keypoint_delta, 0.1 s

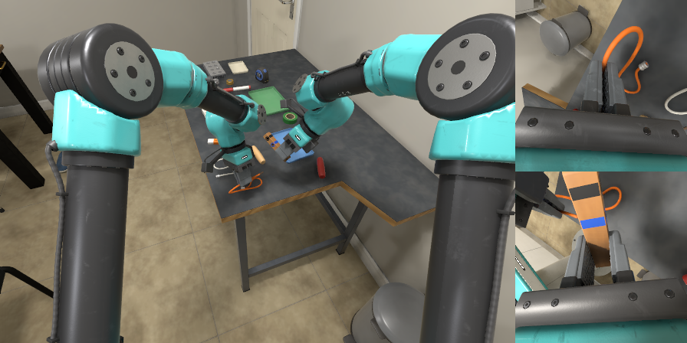R 79 541 575, -58 82 2, 50 34 80, 21. L -40 599 516, 24 91 -33, -54 41 73, 4. Camera 1500, 0 74 68, 100 0 0

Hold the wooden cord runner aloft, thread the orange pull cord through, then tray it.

R493500502511507516491493483 L485488514523484471518483482
